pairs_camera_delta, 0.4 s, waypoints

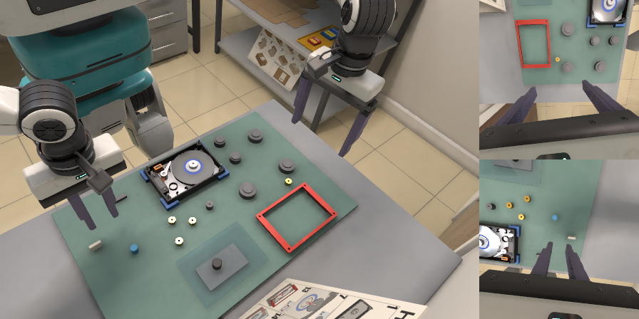R -253 102 615, -7 62 78, -78 45 -43, 32. L 168 -56 700, -9 62 78, -71 -59 39, 112. Base. Camera 634, 9 -62 -78

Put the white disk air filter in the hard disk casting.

R: position x=-18 y=+28 z=-12 rotation rx=+0.0 ry=-0.4 rz=+0.9 | L: position x=+0 y=+0 z=+0 | base forward=+0 left=+0 turn_left=+0.0
